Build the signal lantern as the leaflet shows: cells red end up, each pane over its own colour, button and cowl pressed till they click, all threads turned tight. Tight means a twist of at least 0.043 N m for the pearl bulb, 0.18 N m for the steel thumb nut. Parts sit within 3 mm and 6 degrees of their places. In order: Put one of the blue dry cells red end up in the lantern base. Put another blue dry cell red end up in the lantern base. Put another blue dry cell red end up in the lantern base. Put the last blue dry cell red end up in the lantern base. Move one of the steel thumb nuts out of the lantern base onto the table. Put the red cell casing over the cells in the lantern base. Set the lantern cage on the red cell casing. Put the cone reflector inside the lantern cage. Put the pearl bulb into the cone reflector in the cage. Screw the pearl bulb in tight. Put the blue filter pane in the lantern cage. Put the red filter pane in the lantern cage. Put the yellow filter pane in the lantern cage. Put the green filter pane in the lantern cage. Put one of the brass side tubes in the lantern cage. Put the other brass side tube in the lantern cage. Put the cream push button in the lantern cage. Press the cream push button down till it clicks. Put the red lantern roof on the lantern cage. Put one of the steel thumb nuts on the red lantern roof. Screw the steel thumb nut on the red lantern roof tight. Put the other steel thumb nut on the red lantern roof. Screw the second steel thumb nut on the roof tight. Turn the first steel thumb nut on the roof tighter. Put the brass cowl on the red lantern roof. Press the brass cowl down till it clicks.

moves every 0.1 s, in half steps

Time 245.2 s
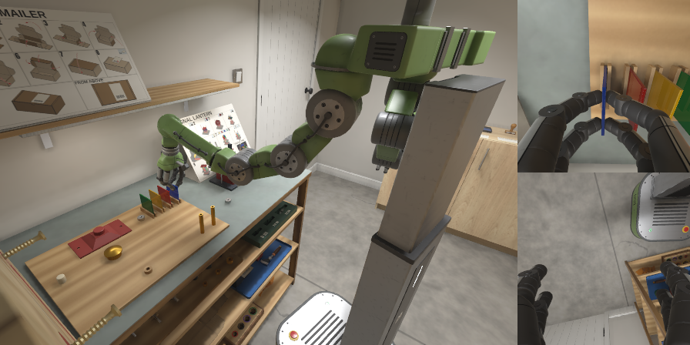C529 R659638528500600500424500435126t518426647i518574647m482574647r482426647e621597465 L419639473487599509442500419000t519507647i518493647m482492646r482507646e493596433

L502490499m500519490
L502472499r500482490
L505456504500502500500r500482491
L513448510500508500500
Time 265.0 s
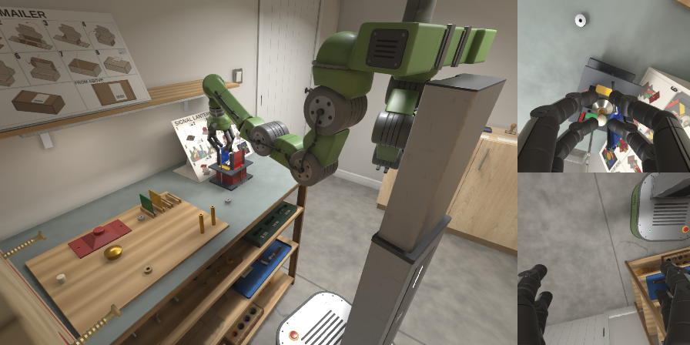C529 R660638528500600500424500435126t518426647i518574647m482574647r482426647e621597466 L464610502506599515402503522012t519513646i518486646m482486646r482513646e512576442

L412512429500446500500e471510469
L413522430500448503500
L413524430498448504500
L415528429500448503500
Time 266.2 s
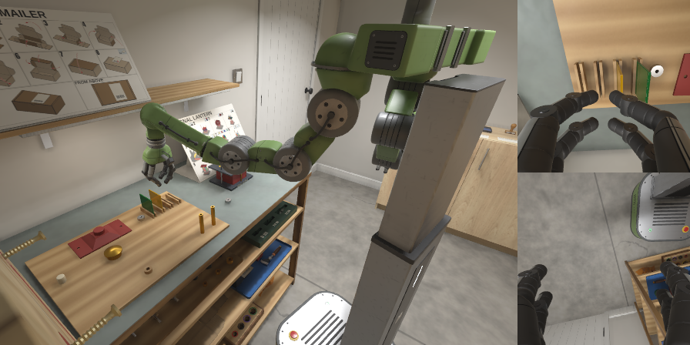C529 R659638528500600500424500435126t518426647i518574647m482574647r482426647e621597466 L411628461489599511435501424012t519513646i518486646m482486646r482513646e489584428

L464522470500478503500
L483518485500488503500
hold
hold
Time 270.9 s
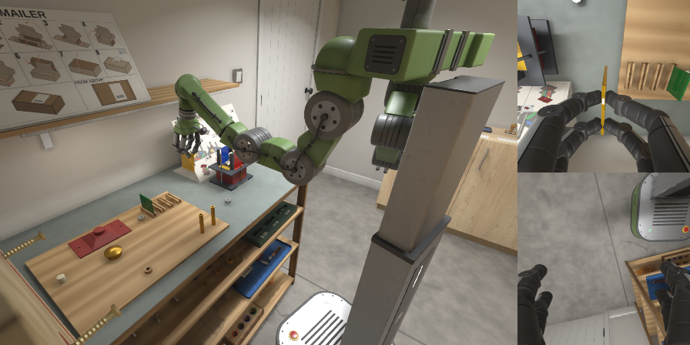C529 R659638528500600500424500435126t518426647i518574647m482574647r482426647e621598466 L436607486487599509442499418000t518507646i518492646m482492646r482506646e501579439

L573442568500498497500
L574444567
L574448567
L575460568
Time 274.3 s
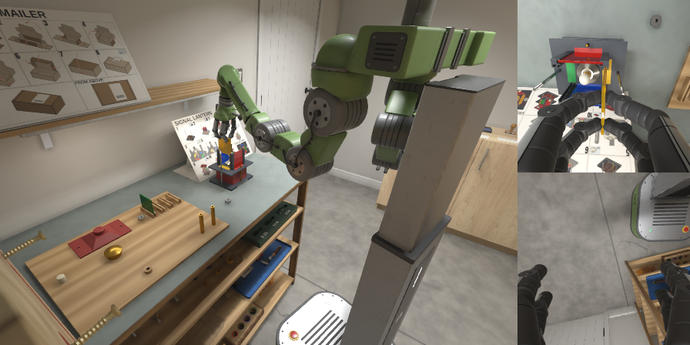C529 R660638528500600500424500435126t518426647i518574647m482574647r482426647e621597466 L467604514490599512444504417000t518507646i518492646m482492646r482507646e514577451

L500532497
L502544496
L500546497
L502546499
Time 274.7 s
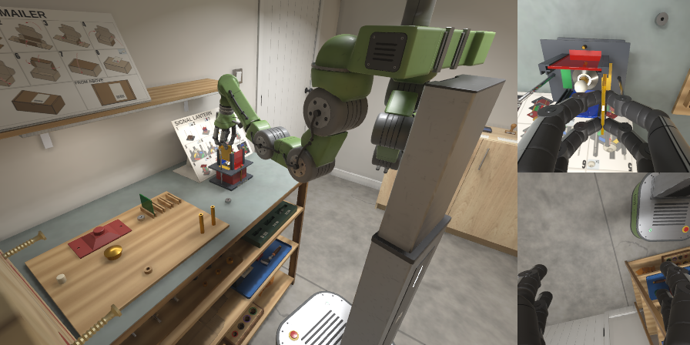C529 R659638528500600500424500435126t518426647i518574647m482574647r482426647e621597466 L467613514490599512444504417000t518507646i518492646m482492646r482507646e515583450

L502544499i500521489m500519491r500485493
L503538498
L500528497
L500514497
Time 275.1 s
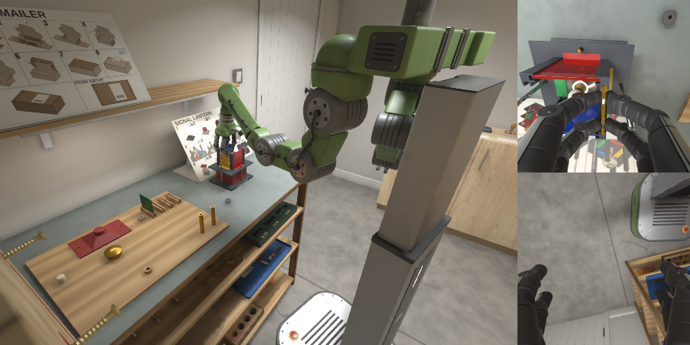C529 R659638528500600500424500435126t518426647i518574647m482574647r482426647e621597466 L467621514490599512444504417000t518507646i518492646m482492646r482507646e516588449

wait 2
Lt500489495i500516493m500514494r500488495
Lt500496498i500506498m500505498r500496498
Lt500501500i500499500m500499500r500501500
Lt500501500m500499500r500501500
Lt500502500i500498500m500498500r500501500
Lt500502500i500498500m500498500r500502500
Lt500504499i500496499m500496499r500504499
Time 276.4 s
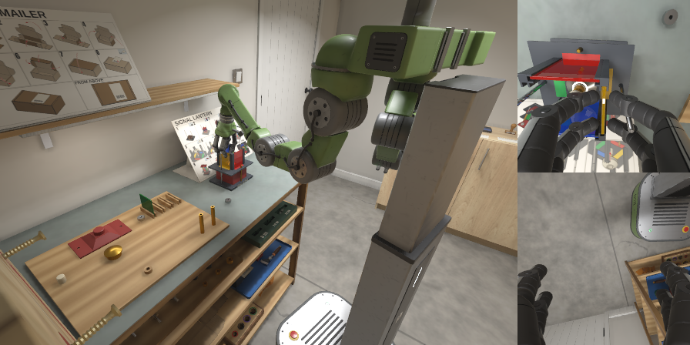C529 R660638528500600500424500435126t518426647i518574647m482574647r482426647e621597466 L467621514490599512444504417011t518513647i518487646m482487646r482513646e516589449

L500484497
L500468497
L500458490
L495458481m500499500
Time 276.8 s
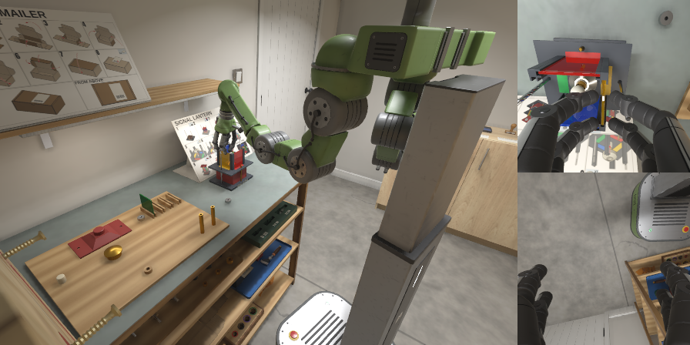C529 R659638528500600500424500435126t518426647i518574647m482574647r482426647e621597466 L467616514490599512444504417011t518514647i518486646m482487646r482514647e515586449

L486468465
L474480450
L457496435498500501500
L441506427
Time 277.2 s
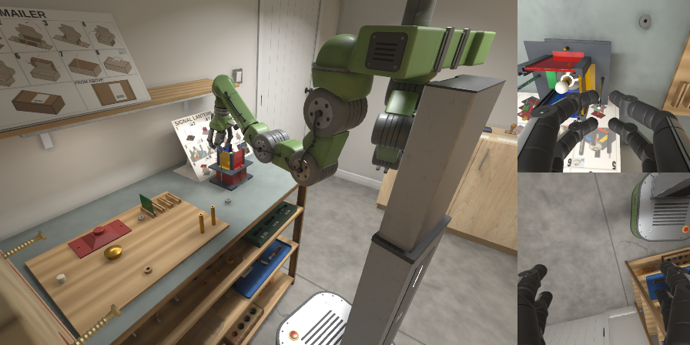C529 R660638528500600500424500435126t518426647i518574647m482574647r482426647e621597466 L462612505489599512444504417012t518514647i518486646m482486647r482514647e514584445

L430514425
L425518426497500500500
L424520427
L425522429498502501500
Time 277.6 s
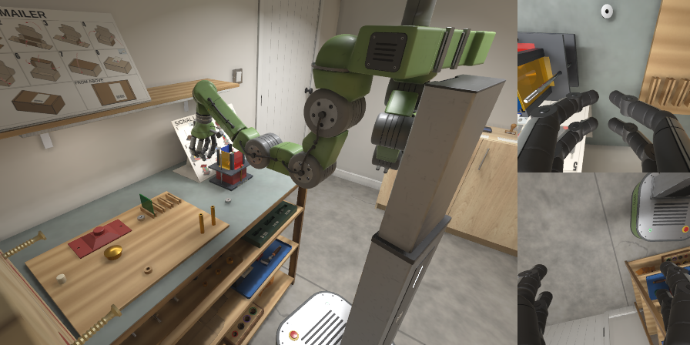C529 R659638528500600500424500435126t518426647i518574647m482574647r482426647e621597466 L447615490489599511444503417012t518514647i518486646m482486647r482514647e507585438

L427522428
L427522428
L427522428500500503500
L425522429
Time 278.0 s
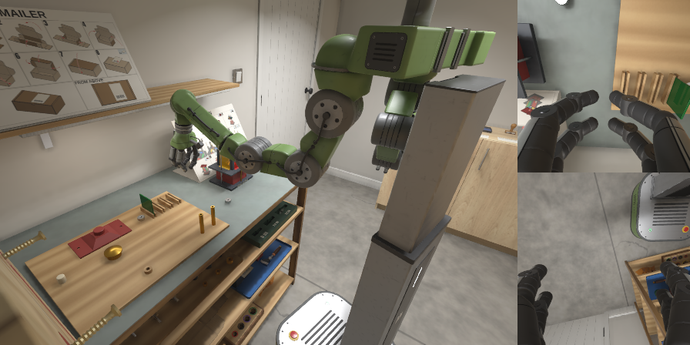C529 R659638528500600500424500435126t518426647i518574647m482574647r482426647e621597466 L431620475489599511443502418012t518514647i518486646m482486647r482514647e500587433

L425522429498502504500
L426522431
L426522431
L427522432
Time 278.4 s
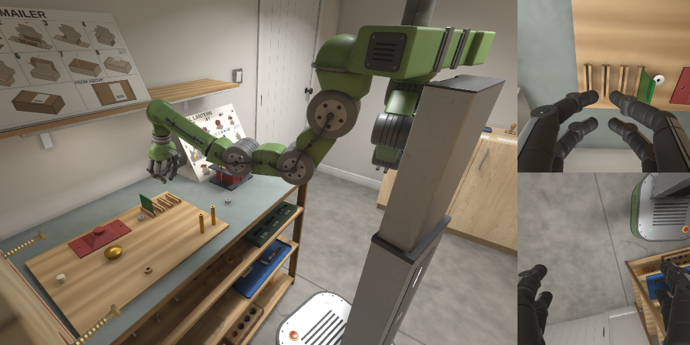C529 R659638528500600500424500435126t518426647i518574647m482574647r482426647e621597466 L415625461488599510442501419012t518514647i518486646m482486647r482514647e491585427

L434520437
L444516447500500503500
L463518465
L481518482
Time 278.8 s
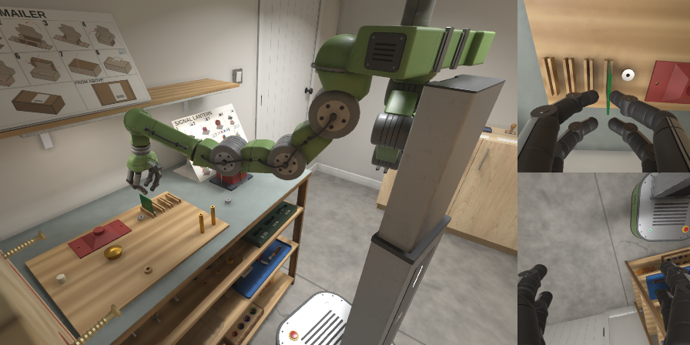C529 R659638528500600500424500435126t518426647i518574647m482574647r482426647e621597466 L403630450488599510442501419012t518514647i518486646m482486647r482514647e483582423

L494512492
hold
hold
hold
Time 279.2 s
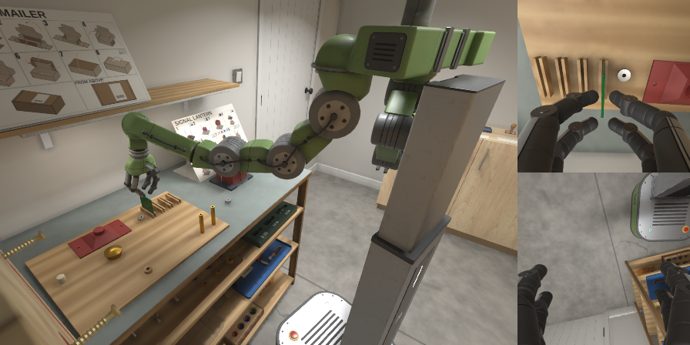C529 R659638528500600500424500435126t518426647i518574647m482574647r482426647e621597466 L402631449487599510442500419012t518514647i518486646m482486647r482514647e483583423

hold
hold
L504496502
hold
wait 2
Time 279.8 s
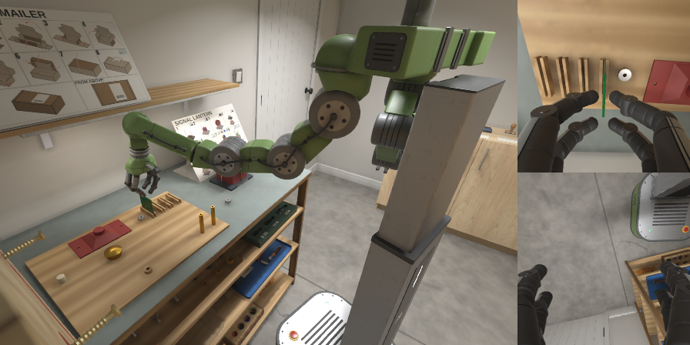C529 R659638528500600500424500435126t518426647i518574647m482574647r482426647e621597466 L402631450487599509442500419012t518514647i518486646m482486647r482514647e483583423

L503516498500502500500
L503534498
L503540498
L503532500498500501500
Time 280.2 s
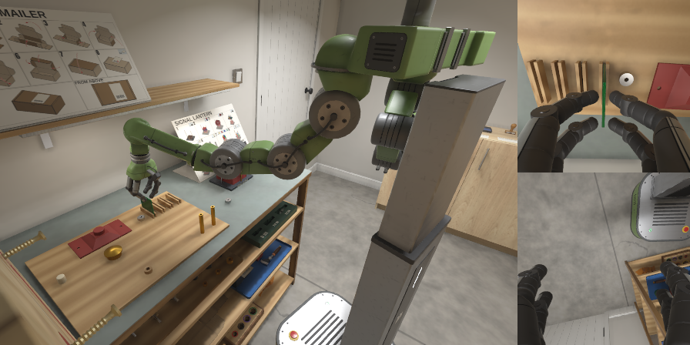C529 R659638528500600500424500435126t518426647i518574647m482574647r482426647e621597466 L402637450487599510441500419012t518514647i518486646m482486647r482514647e484585423

L503518500
hold
hold
hold
Lt500495500i500504500m500505500r500495500
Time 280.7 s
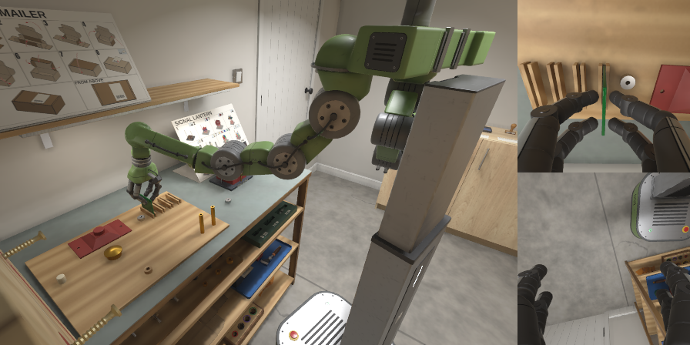C529 R659638528500600500424500435126t518426647i518574647m482574647r482426647e621597466 L402639450487599509441499419012t518514647i518486646m482486647r482514647e484586423

hold
Lt500495500i500504500m500505500r500495500
Lt500495500i500505500m500505500r500495500
Lt500495500m500505500r500495500
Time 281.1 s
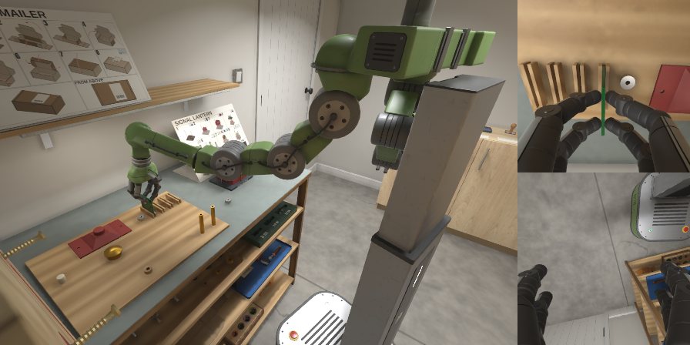C529 R659638528500600500424500435126t518426647i518574647m482574647r482426647e621597466 L402639450487599509441499419002t518508647i518490647m482490647r482509647e484586423

Lt500499499i500501499m500502499r500498499
Lt500494497i500509496m500509496r500491496
L502500499t500489494i500516492m500516491r500484491
Lt500487493i500520490m500520489r500480489
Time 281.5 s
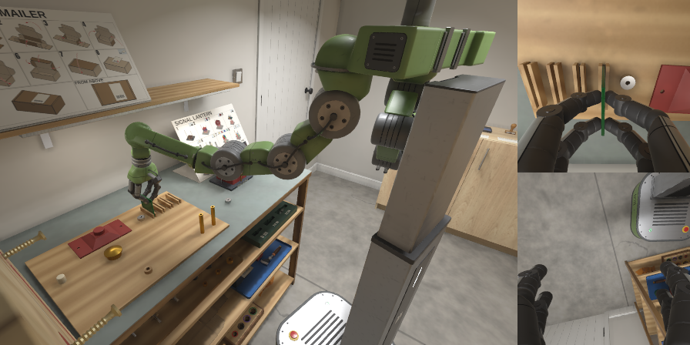C529 R659638528500600500424500435126t518426647i518574647m482574647r482426647e621597466 L402639450487599509441499419000t518507646i518491646m482492646r482507646e484586423

Lm500519490r500481490
Li500518491
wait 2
L503478500
L504460502
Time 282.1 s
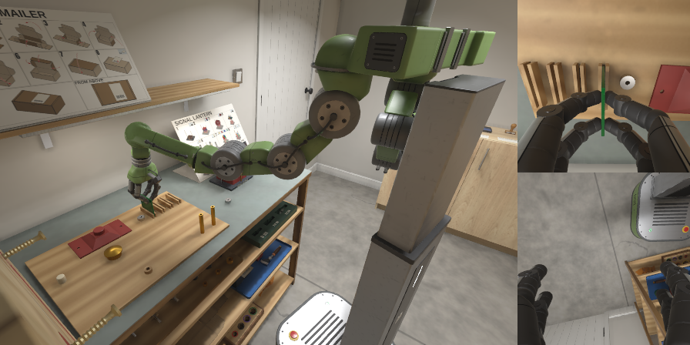C529 R659638528500600500424500435126t518426647i518574647m482574647r482426647e621597466 L402638450487599509441500419000t518506646i518492646m482492646r482507646e484586423

L512448509
L523448520
L542446541
L559448560499500498500
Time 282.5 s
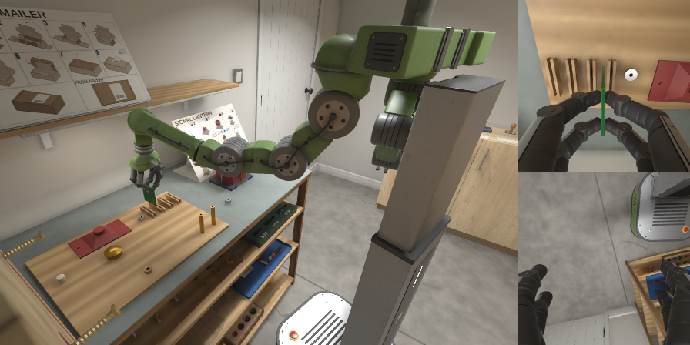C529 R659638528500600500424500435126t518426647i518574647m482574647r482426647e621597466 L406628454487599509441499419000t518506646i518492646m482492646r482507646e486584425

L571450572
L573450578
L574448577500498497500
L573448575
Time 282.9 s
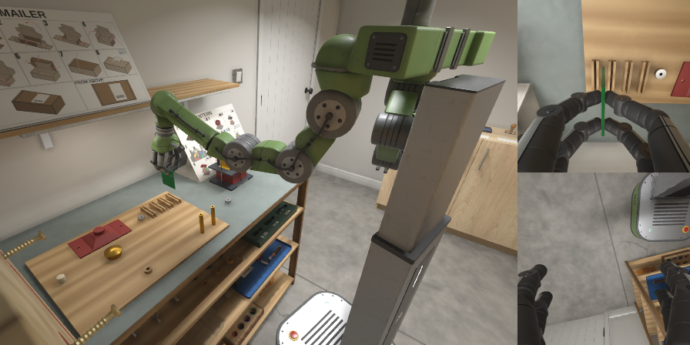C529 R659638528500600500424500435126t518426647i518574647m482574647r482426647e621597466 L420618469487599508442499419000t518506646i518492646m482492646r482507646e493583432

L573448575
L573450575
L571450576499500498500
L571450576
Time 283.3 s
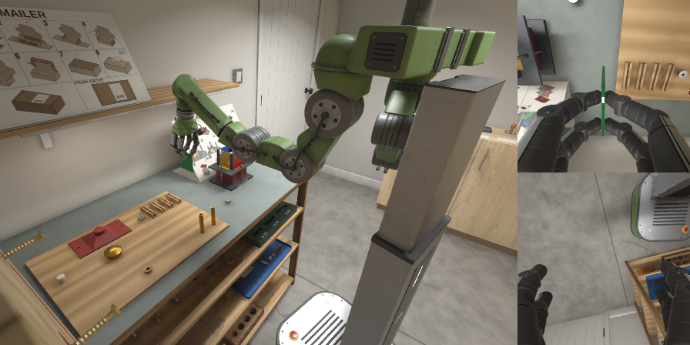C529 R659638528500600500424500435126t518426647i518574647m482574647r482426647e621597466 L435608485488599508442499418000t518506646i518492646m482492646r482507646e500579439

L571448576500500497500
L573450575500500497500
L573454575
L574460577
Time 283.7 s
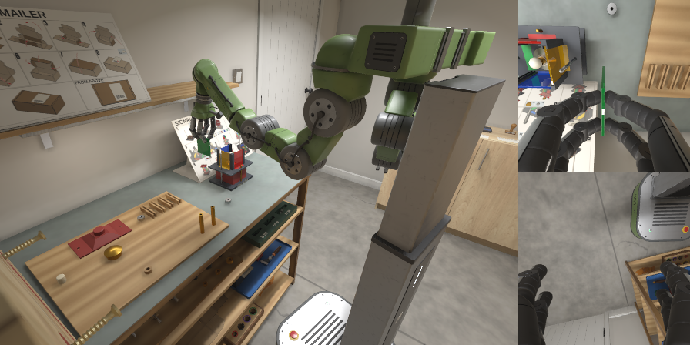C529 R659638528500600500424500435126t518426647i518574647m482574647r482426647e621597466 L450598501489599508442500418000t518506646i518492646m482492646r482507646e505571447

L577468577
L578480579
L579496580501498502500
L578508579
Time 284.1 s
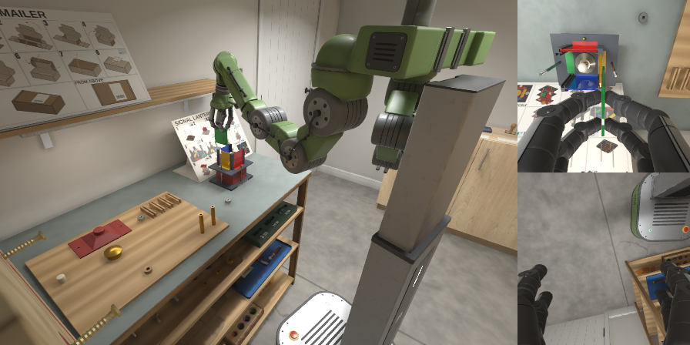C529 R660638528500600500424500435126t518426647i518574647m482574647r482426647e621597466 L466594517488599507443499418000t518506646i518492646m482492646r482507646e512568456

L572514571
L562516561503500500500
L541522539
L519524518
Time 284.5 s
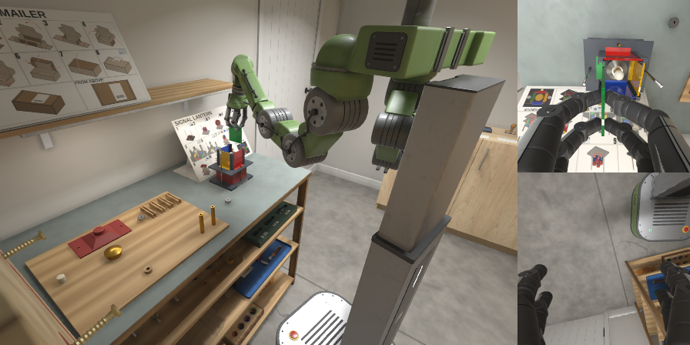C529 R660638529500600500424500435126t518426647i518574647m482574647r482426647e621597466 L478598530487599508443499418000t518506646i518492646m482492646r482507646e517571464

L507518502503500500500
hold
hold
hold
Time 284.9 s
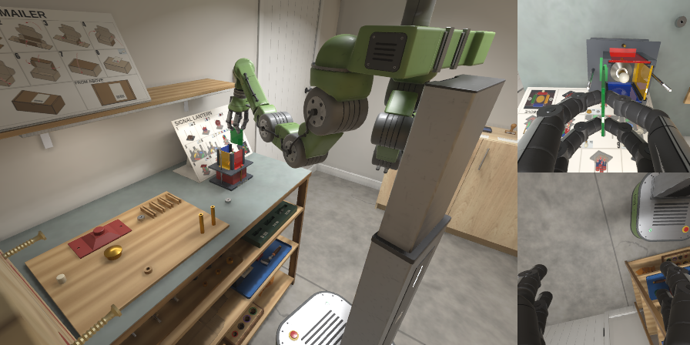C529 R660638528500600500424500435126t518426647i518574647m482574647r482426647e621597466 L479600531487599509443500418000t518506646i518492646m482492646r482507646e518574464

hold
hold
L499500496
hold
hold
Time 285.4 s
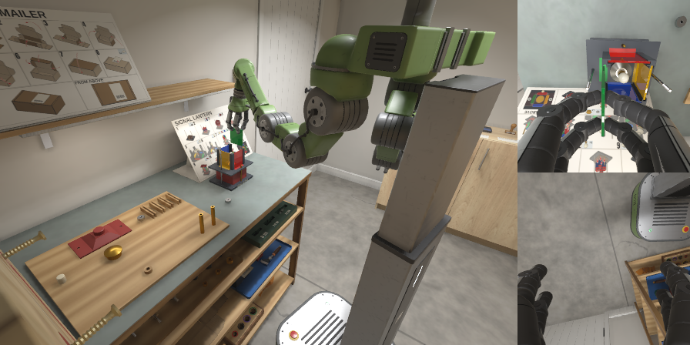C529 R660638528500600500424500435126t518426647i518574647m482574647r482426647e621597466 L479600531487599509443500418000t518506646i518492646m482492646r482507646e518574464

L499498496i500519490
hold
hold
L500500497
L500504497498500501500
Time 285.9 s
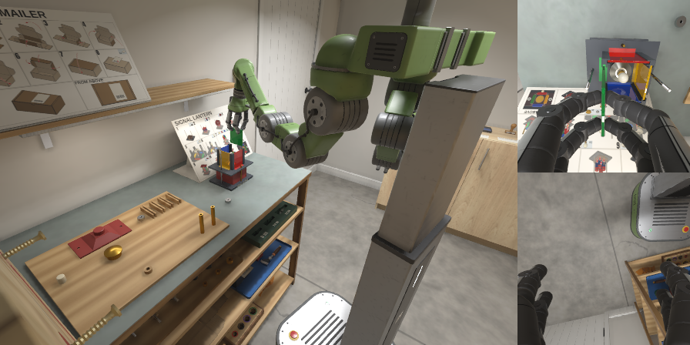C529 R660638528500600500424500435126t518426647i518574647m482574647r482426647e621597466 L479600531487599509443500418000t518506646i518492646m482492646r482507646e518574464

L499506496
L500508497498500501500e500498500
L500508497e499498498
Re500502500 L500508497e500498497
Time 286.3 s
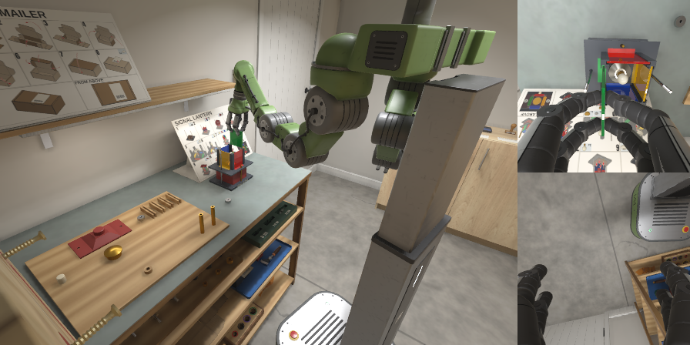C529 R660638528500600500424500435126t518426647i518574647m482574647r482426647e621597466 L479602531487599508443499418000t518506646i518492646m482492646r482507646e518574464

L500510497e499502498
Re500504500 L500508497e500500497
L500508497
hold
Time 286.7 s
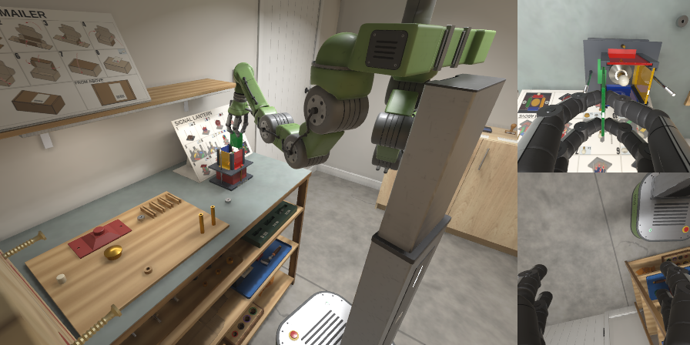C529 R660638528500600500424500435126t518426647i518574647m482574647r482426647e621598466 L479604531486599508443499418000t518506646i518492646m482492646r482507646e519575463

hold
hold
L502514496
L502530496
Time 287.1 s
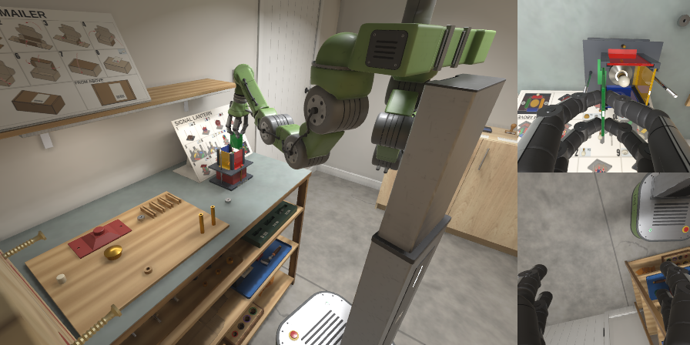C529 R660638528500600500424500435126t518426647i518574647m482574647r482426647e621598466 L479606531486599508443499418000t518506646i518492646m482492646r482507646e519576463

L500544497
L500544497
L500546497
L500544497
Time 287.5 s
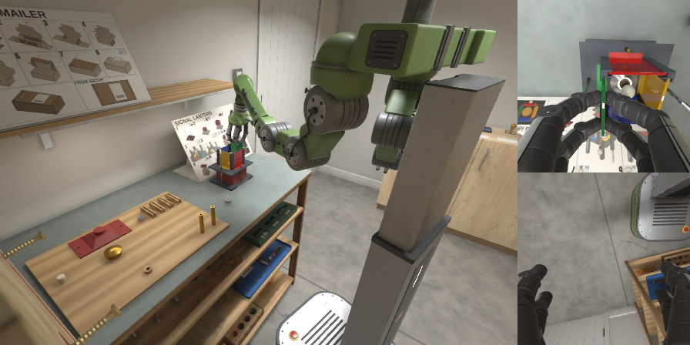C529 R660638528500600500424500435126t518426647i518574647m482574647r482426647e621598466 L479616531486599508443499418000t518506646i518492646m482492646r482507646e519582462

L500538497
L502528496
L502514496
L500504497
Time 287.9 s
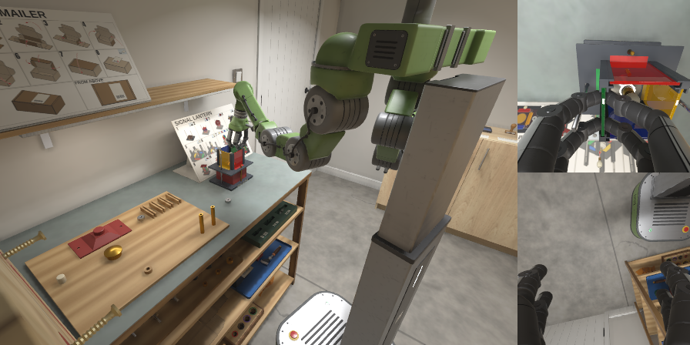C529 R660638528500600500424500435126t518426647i518574647m482574647r482426647e621598466 L479621531486599508443499418000t518506646i518492646m482492646r482507646e520586461

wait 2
Lt500491496i500514493m500514493r500486493
L500496497t500497499i500505498m500505498r500495498
Lt500501500i500499500m500499500r500501500
L500494497t500501500i500499500m500499500r500501500
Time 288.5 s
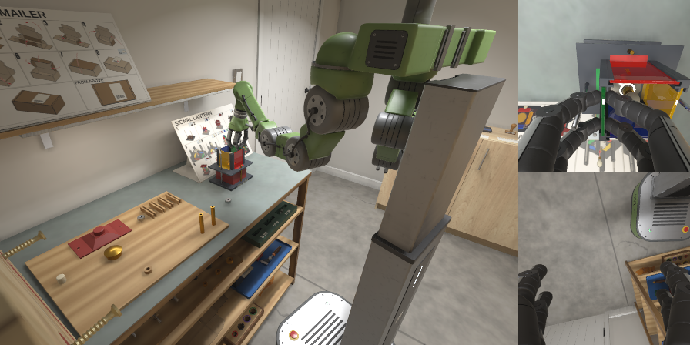C529 R660638528500600500424500435126t518426647i518574647m482574647r482426647e621598466 L479621531486599508443499418002t518508647i518490646m482491646r482508646e520586461

L500478497t500502500i500498500m500498500r500502500
L501458494t500502500i500498500m500498500r500502500
L500450490500504500500t500506500i500494500m500494500r500506500
L499456478500508500500t500511500i500490500m500490500r500511500
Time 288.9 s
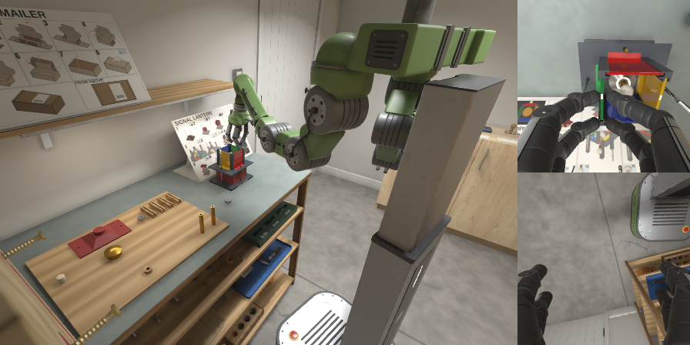C529 R660638528500600500424500435126t518426647i518574647m482574647r482426647e621598466 L479613530486599508442499419010t518512647i518487646m482487646r482512646e519582461

L495476454500518500500i500492500
L492498428500530500500
L488512406500540500500
L487516391501546502500
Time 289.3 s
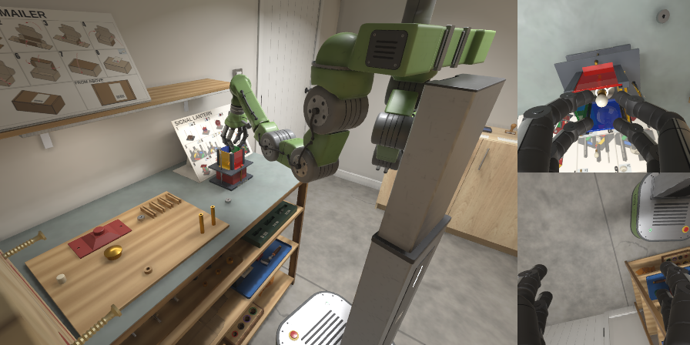C529 R660638528500600500424500435126t518426647i518574647m482574647r482426647e621598466 L477613515488599512425499434024t518520647i518480646m482480646r482520646e520585451

L482518385503548500500
L480522386500548500500
L476524387499550498500
L476528390499550498500
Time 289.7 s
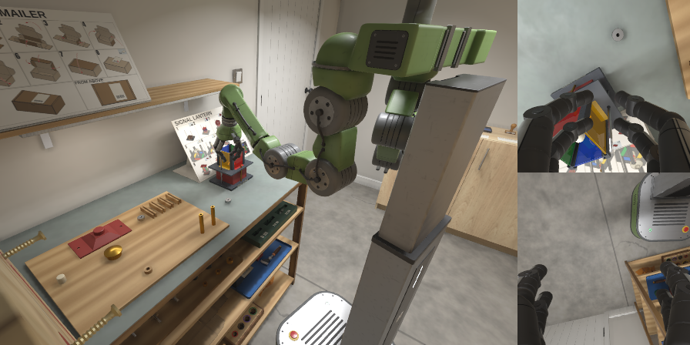C529 R660638528500600500424500435126t518426647i518574647m482574647r482426647e621598466 L472617492493598517407500463024t518520647i518480646m482480646r482520647e523591433

L473530390500550500500
L473532390500548500500
Re500502500 L474532391500548500500e518494445
L474534391500548500500
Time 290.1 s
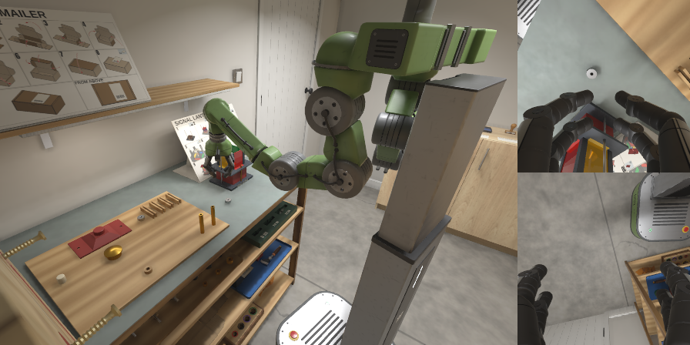C529 R659638528500600500424500435126t518426647i518574647m482574647r482426647e621598466 L467624470499598519400500497024t518520647i518480646m482480646r482520647e526592420

L475532393500550500500
L475532393498550501500e500506470
L474528391498550501500e496504472
Re500502500 L477526392500548500500e493498475
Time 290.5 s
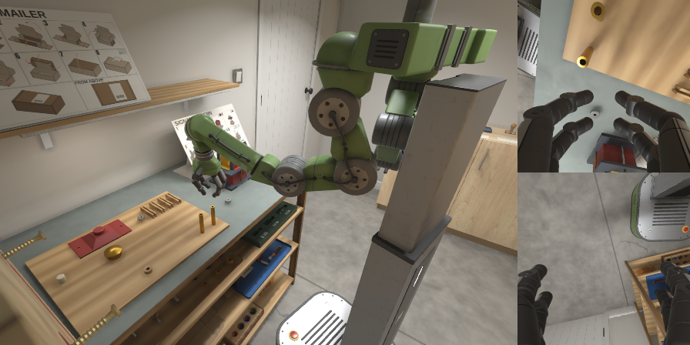C529 R659638528500600500424500435126t518426647i518574647m482574647r482426647e621598466 L461630448506598519405500532024t518520647i518480646m482480646r482520647e527592413

L485514398502546499500
L492504411502542499500e493492480
Re500504500 L497494431500532500500e492490486
L498492451498522501500
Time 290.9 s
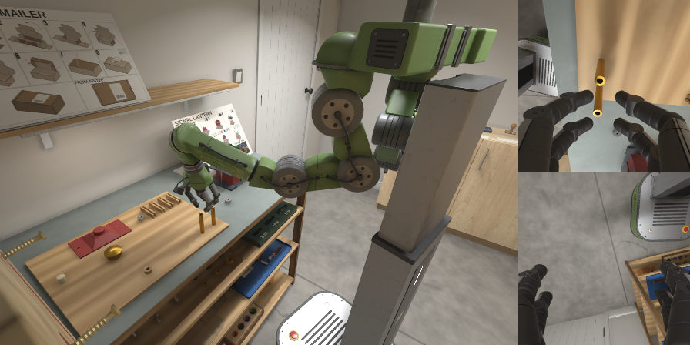C529 R659638528500600500424500435126t518426647i518574647m482574647r482426647e621599466 L460631431511598518417500555024t518520647i518480646m482480646r482520647e526590408

L500494474497512500500
hold
L502498499500500500500
hold
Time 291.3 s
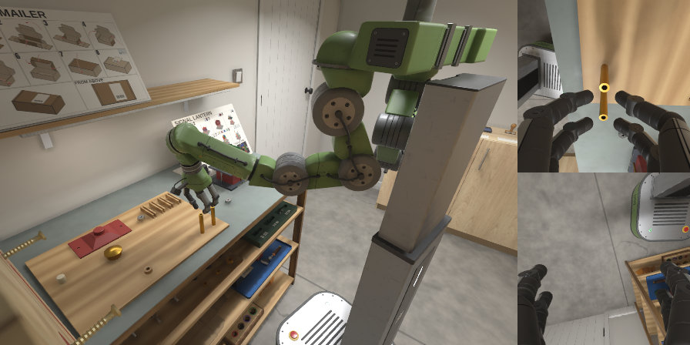C529 R659638528500600500424500435126t518426647i518574647m482574647r482426647e621599466 L460631429512598517419500558024t518520647i518480646m482480646r482520647e526588408

hold
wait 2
L501498502
hold
L501500502
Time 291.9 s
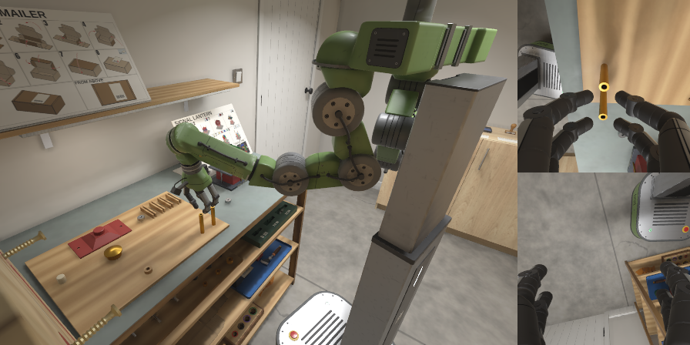C529 R659638528500600500424500435126t518426647i518574647m482574647r482426647e621599466 L460630429512598517418500558024t518520647i518480646m482480646r482520647e526588408

hold
hold
hold
L500514497
L500530497
